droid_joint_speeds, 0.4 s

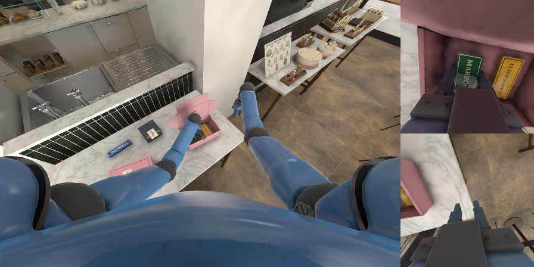R joints 4 42 49 0 -92 -33, 670 -256 127, 0 0 -100, 49 -87 0, 30. L joints -22 22 69 -6 -85 52, 557 48 40, 12 7 -99, 49 -87 0, 54. Torso joints 757. Base. Head 0 60. Camera 97 0 866, 50 0 -87, 0 -100 0

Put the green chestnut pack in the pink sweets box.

[0.00, 0.00, -0.01, 0.00, 0.00, 0.00, 0.68, 0.00, 0.03, -0.19, 0.00, 0.15, 0.02, 0.28, 0.000, 0.000, 0.000, 0.000, 0.00, 0.00]
